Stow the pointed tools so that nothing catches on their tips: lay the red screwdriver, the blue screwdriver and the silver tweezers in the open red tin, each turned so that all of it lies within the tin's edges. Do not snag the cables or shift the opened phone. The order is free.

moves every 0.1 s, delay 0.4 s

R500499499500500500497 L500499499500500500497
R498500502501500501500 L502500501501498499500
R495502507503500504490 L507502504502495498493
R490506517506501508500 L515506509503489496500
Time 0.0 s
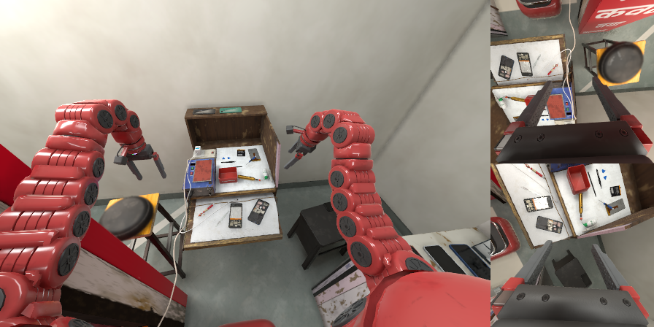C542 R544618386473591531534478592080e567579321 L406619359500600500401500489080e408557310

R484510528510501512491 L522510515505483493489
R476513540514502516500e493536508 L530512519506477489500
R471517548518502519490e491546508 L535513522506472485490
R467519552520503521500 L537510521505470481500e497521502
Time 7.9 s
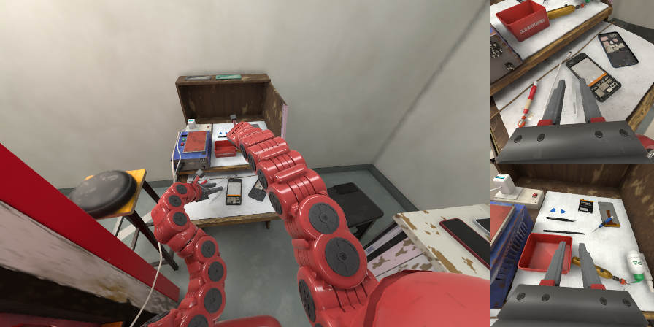C542 R483624438490560579599500513026e506565339 L466647371544560567583500445028e466625293

R500503499 L500500499
R500508499500501500500
R500516499
R500521498
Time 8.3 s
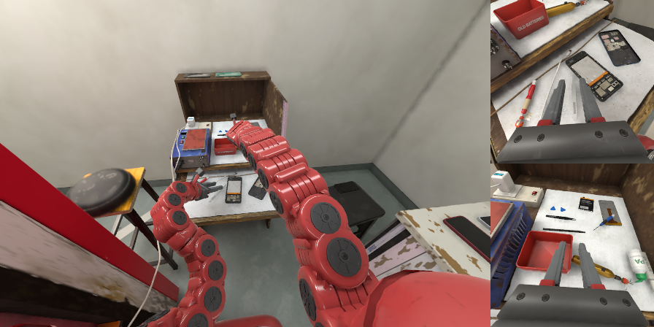C542 R483623438490560579599500513026e506564339 L466646372544560567584500445028e466624293

R500523498500501500500
R500520498
R500516498
R500511498
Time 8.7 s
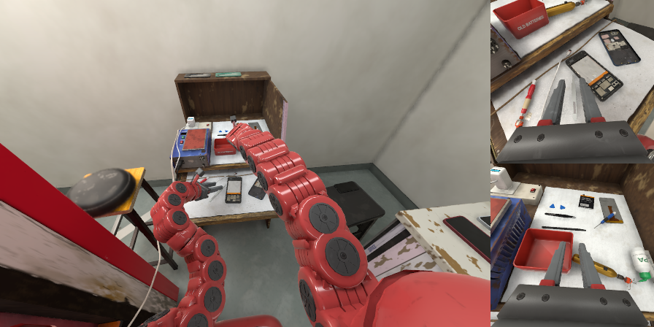C542 R483629438490560579599500512026e506568339 L466646372544560567584500445028e466625293

hold
hold
hold
R500498499500500500496
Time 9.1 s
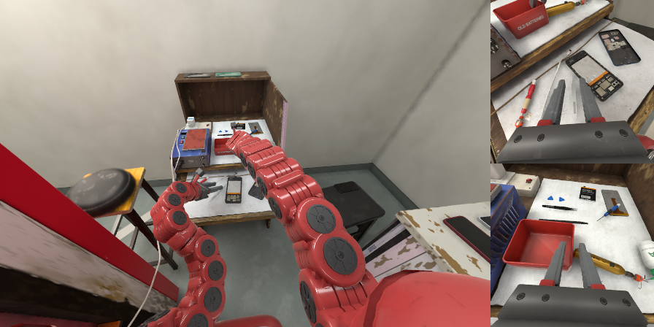C542 R483635437491560579599500511026e506574340 L466646372544560567584500445028e466625293

hold
R500499498500500500496
hold
R500498498500500500496
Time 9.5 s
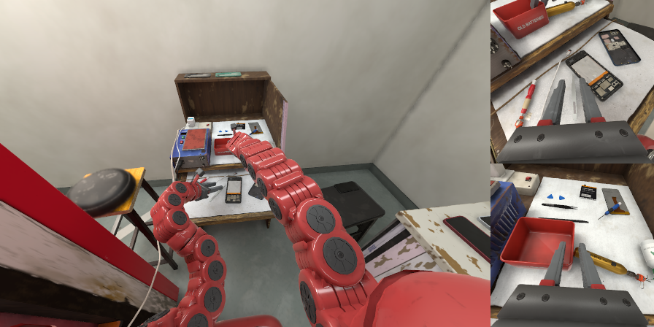C542 R483636438491560579599500511022e506575340 L466646372544560567584500445028e466625293

hold
R500498499500500500496
hold
R501499499501500500497
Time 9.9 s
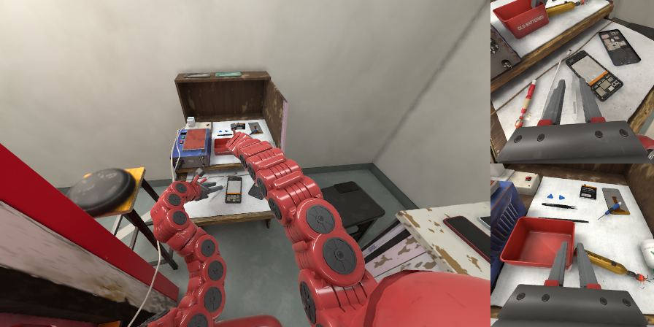C542 R483636437491561579599500511014e506575340 L466646372544560567584500445028e466625293

R501499498
R501499498500500500497
R500498498
hold
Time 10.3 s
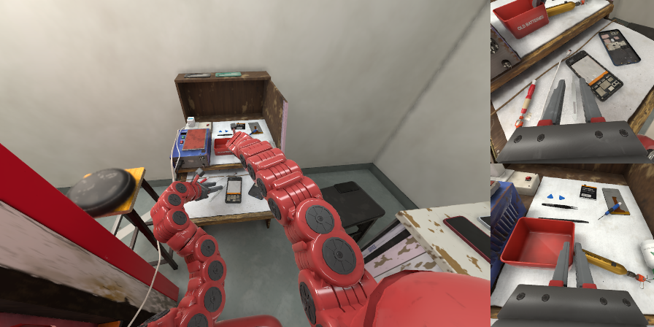C542 R483636438491560579599500511005e506575340 L466646372544560567584500445028e466625293

hold
hold
R500499499500500500506
Re505509500
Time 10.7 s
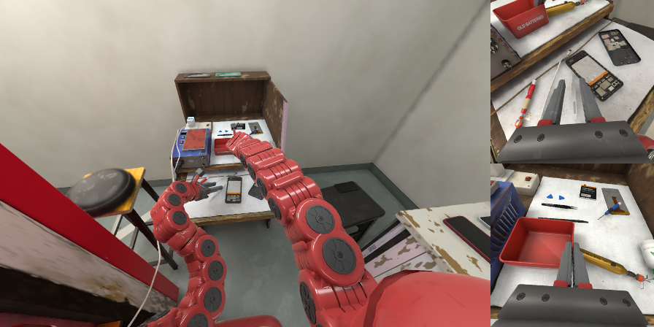C542 R483636438491561579599500511003e506575340 L466646372544560567584500445028e466625293

Re508513500
R501499498e511516499
Re513521498
Re513524497
Re508524498 Le500501500
